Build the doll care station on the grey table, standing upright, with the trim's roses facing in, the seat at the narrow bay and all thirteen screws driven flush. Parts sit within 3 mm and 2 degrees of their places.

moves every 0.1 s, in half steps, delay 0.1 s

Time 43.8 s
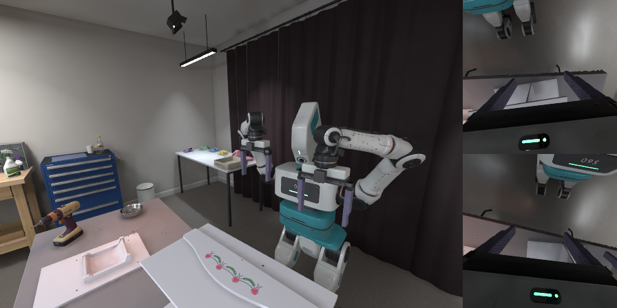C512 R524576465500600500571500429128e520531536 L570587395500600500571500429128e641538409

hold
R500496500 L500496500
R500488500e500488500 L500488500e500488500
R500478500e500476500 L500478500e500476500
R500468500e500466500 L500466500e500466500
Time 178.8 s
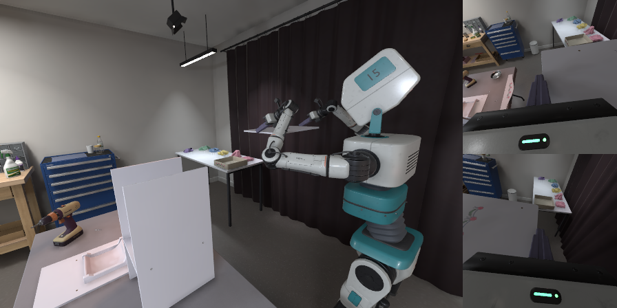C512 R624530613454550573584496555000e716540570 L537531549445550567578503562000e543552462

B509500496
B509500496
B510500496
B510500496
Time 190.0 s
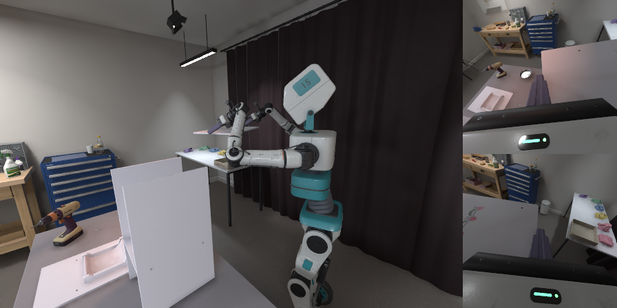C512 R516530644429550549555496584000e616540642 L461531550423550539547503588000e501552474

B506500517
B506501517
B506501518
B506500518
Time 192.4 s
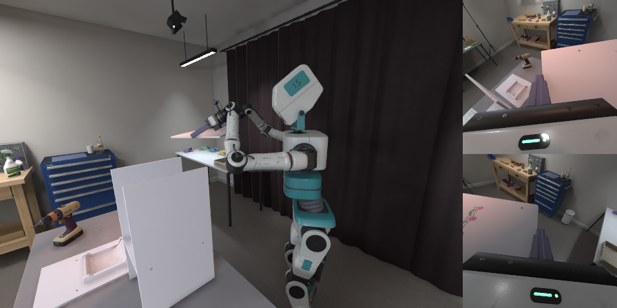C512 R471530617418550528531496595000e569540642 L443531512415550518522503598000e502552449

B501500505
B501500503
B501500502
hold
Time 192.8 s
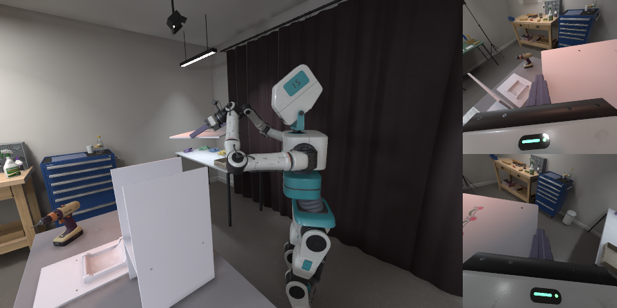C512 R470530616418550527530496595000e567540642 L443531510415550517521503598000e502552448

hold
B500500501
B501500503
B502500504
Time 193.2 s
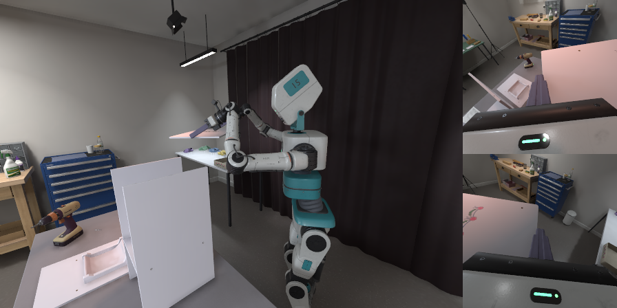C512 R469530615418550527529497596000e566540641 L443531510415550516520503598000e502552447

B502500505
B502500506
B502500507
B503500508
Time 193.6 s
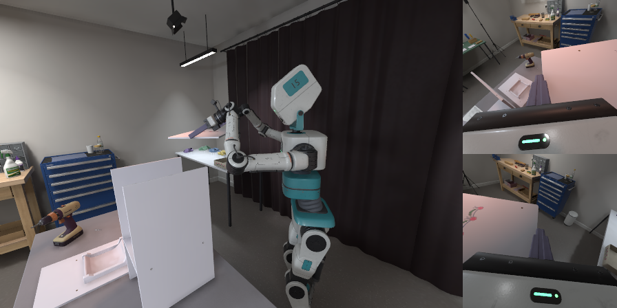C512 R467530613417550526528496596000e564540641 L442531508415550515519503598000e503552446

B503500509
B503500510
B504500511
B504500512
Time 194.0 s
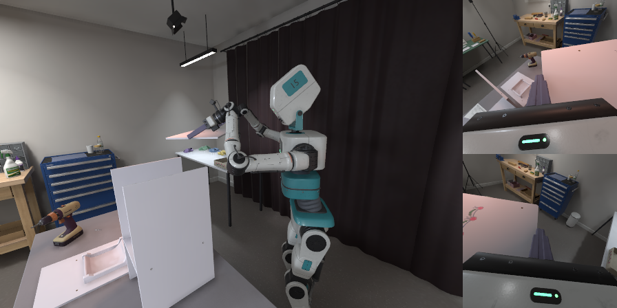C512 R462530609416550523525496597000e558540640 L441531502414550512515503599000e503552443

B505500513
B505500514
B505500514
B505500515
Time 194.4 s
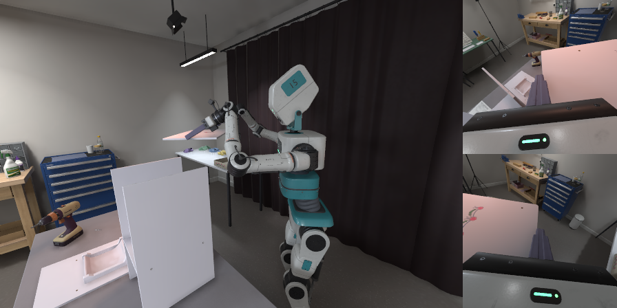C512 R457530604416550520521496598000e552540639 L439531497414550509512503599000e504552440

B505501516
B506501516
B506500516
B506500517
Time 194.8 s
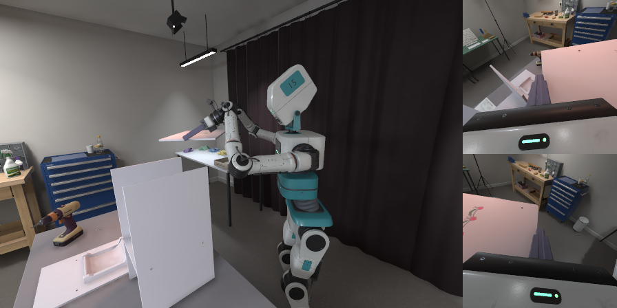C512 R450530597415550516516496599000e544540636 L438531489413550505507503600000e505552436

B506500517
B506500517
B506500518
B506500518
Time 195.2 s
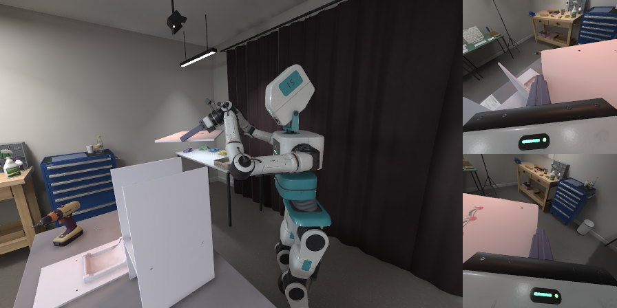C512 R443530588414550511510496599000e533540633 L437531480413550500501503600000e508552430

B506500518
B506500518
B506500517
B506500517
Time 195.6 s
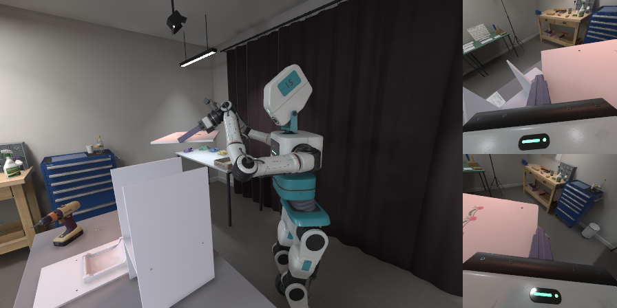C512 R436530580414550506505496600000e524540629 L436531471413550495496503600000e510552426

B506500517
B506500517
B506500516
B506500515
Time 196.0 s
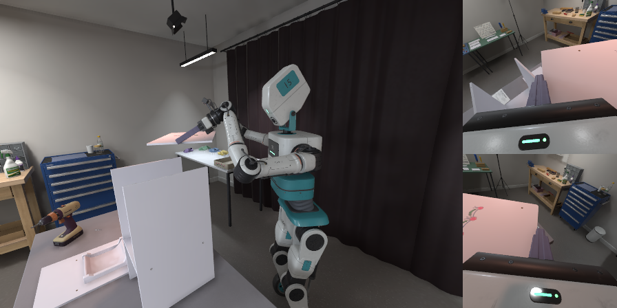C512 R430530572413550502500496600000e516540625 L436531463414550490490503600000e512552421

B505500515
B505500515
B505500514
B504500513
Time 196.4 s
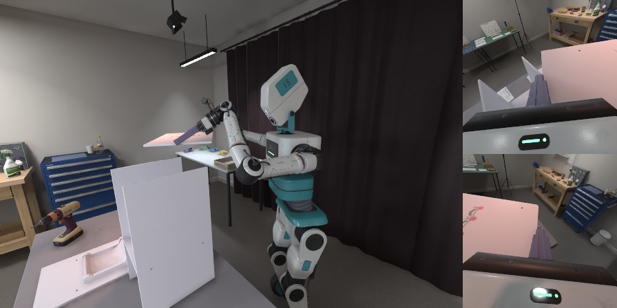C512 R426530564413550498495496600000e509540622 L436531456414550487486503599000e514552418

B504500512
B504500511
B504500510
B503500509
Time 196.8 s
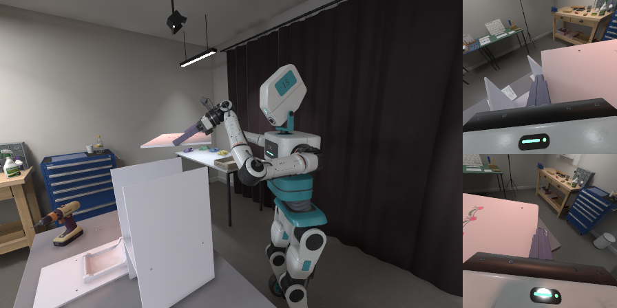C512 R423530558414550495492496600000e503540619 L437531451415550484483503598000e516552415

B503500508
B502500507
B502500506
B502500505
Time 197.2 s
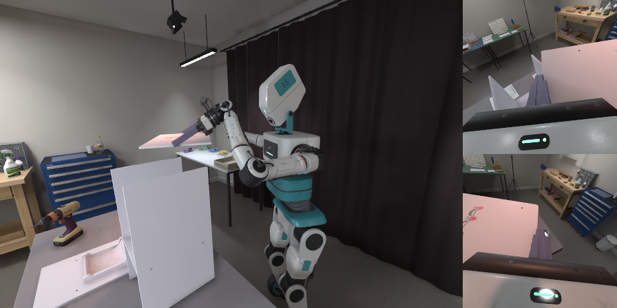C512 R421530555414550493490496599000e500540617 L437531447415550482480503598000e517552413

B502500504
hold
hold
B500500501
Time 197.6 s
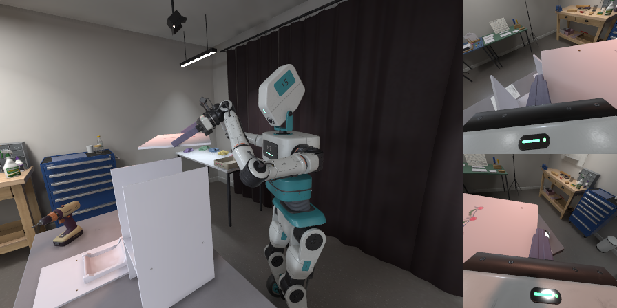C512 R420530553414550492489496599000e499540616 L437531446415550481480503598000e517552413

hold
B501500503
B501500504
B502500505
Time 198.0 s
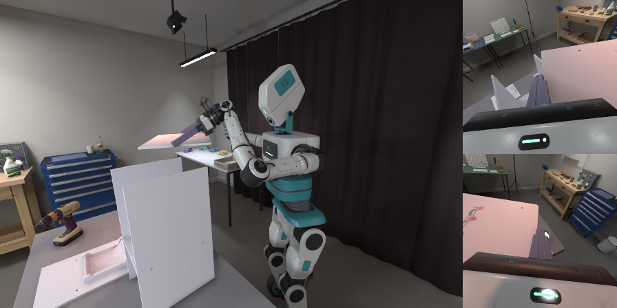C512 R419530552414550492488496599000e498540616 L437531445415550480479503598000e517552412

B502500506
B503500508
B503500509
B504500510
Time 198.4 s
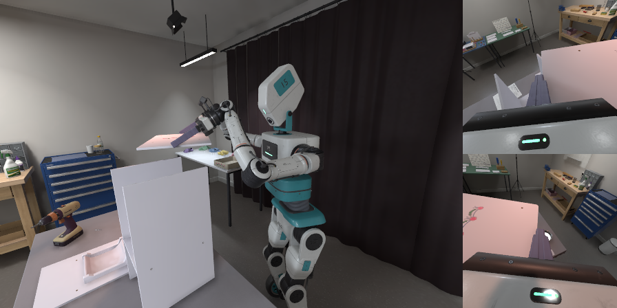C512 R418530549414550490486496599000e495540614 L438531442416550479477503597000e518552411

B504501512
B504501513
B505500513
B505500514
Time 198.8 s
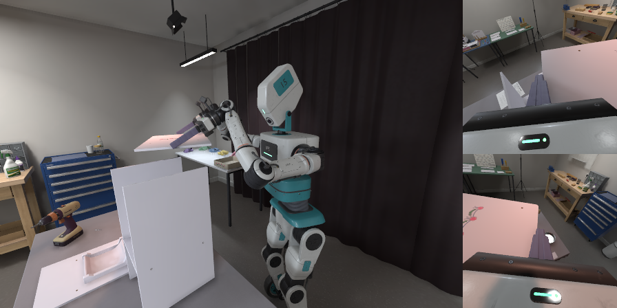C512 R414530541414550486482496598000e489540609 L439531435417550475473503596000e521552407

B505500515
B505500515
B506500516
B506500517
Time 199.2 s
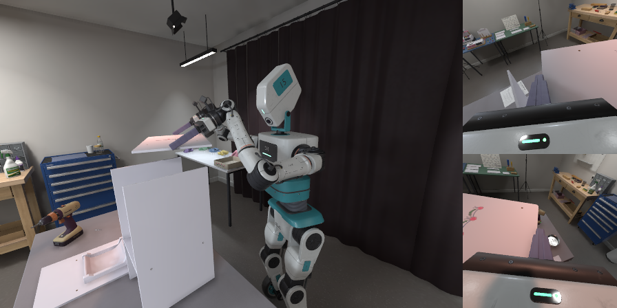C512 R412530534415550483478496598000e484540605 L440531429418550472469503595000e523552405

B506500517
B506500517
B506500518
B506500518
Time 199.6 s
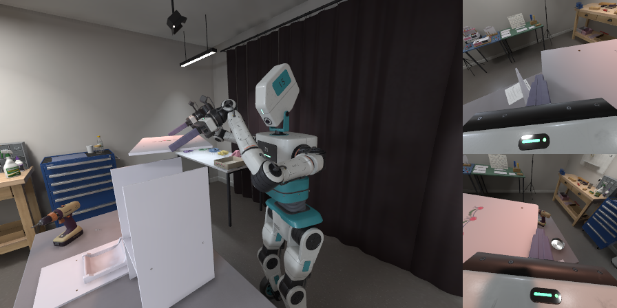C512 R408530524416550478473496596000e477540599 L443531421420550468464503593000e526552401

B506500517
B506500517
B506500517
B506500517
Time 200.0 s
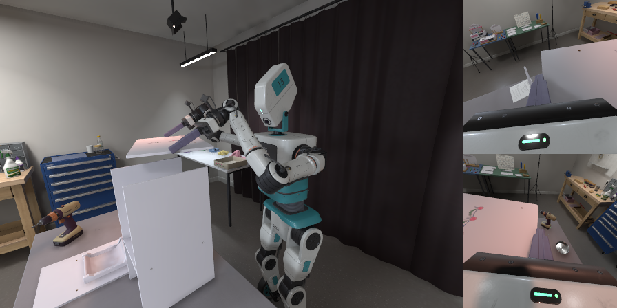C512 R405530513418550473467496594000e468540591 L446531412422550463459503591000e531552397

B506500516
B506500516
B505500515
B505500514
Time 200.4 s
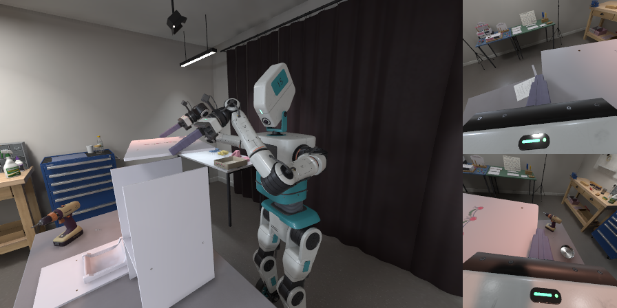C512 R403530504419550470463496593000e463540586 L448531406423550459455503589000e533552395

B505500513
B504500513
B504500512
B504500510
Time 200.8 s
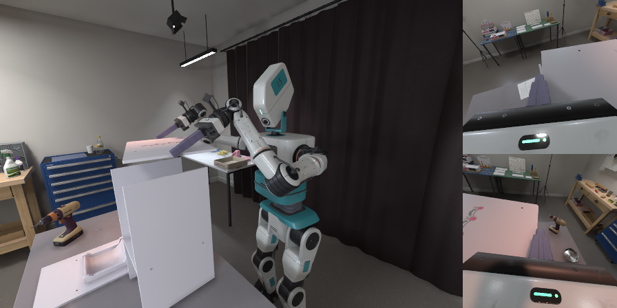C512 R401530497420550466459496591000e458540581 L450531400425550456451503587000e536552392

B503500509
B502500508
B502500507
B502500506
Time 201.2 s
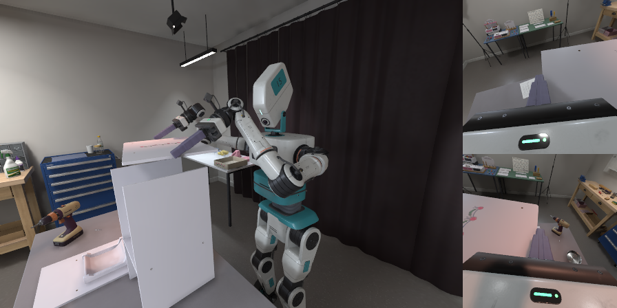C512 R401530491421550464457496590000e454540576 L453531396426550454448503586000e539552390

B502500504
B501500502
hold
hold
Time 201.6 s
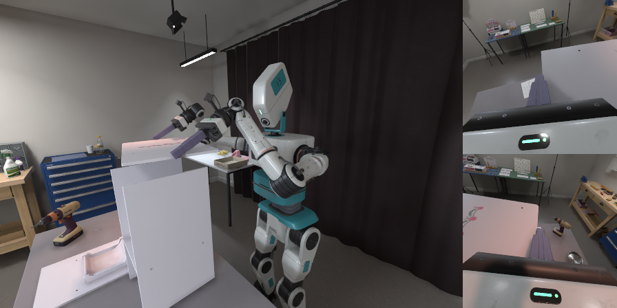C512 R400530489421550463456496590000e454540575 L453531394427550454448503585000e539552390

hold
hold
R531494455 L487492538504514504500
R525498428493478501500 L503500517506508506500
R523502401493474501500 L516506493506504506500
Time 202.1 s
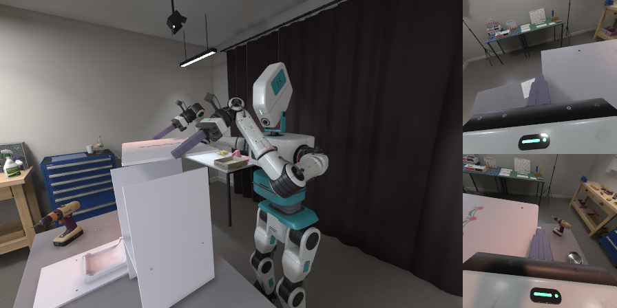C512 R401530489422550463456497590000e453540575 L453531394427550453448503585000e540552390

R524510384493472499500 L526510478504500504500
R526512381493472499500 L529512472504498504500
R526512390494474500500 L523518475504500507500
R525516405494476500500 L520522483504500507500
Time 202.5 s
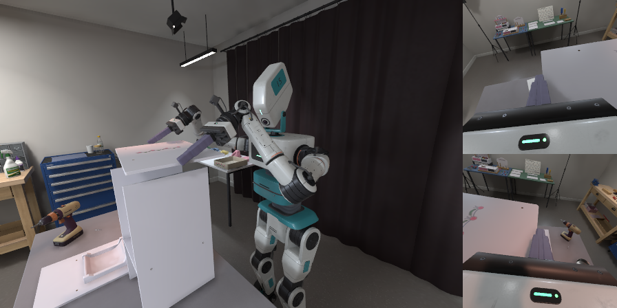C512 R400534471426550454446497584000e451542564 L462535382431550447440502580000e549556383

R525526431493480499500 L507526499
R524528456 L494524511
R526514472 L489510523501508504500
R527498473 L488496528
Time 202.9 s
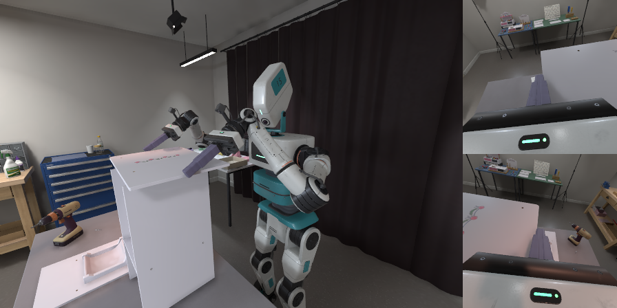C512 R399541463429550450441497581000e450545562 L466541377433550445437501578000e554561381

hold
hold
hold
R524490470496488499500 L486496525
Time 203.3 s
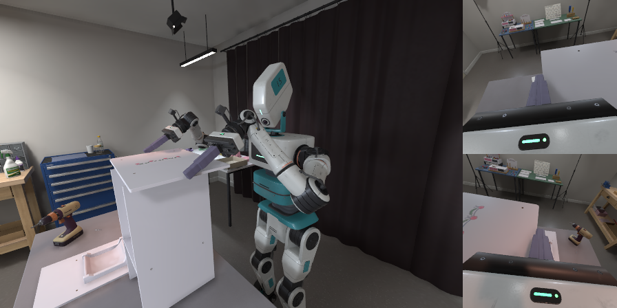C512 R400541463429550450441497581000e450545562 L466541377433550444437502577000e553560382

R520498466496486499500 L487506524504508504500
R520506463496486499500 L488512525504506504500
R520512466494486497500 L488510525503506503500
R523506469 L487506524
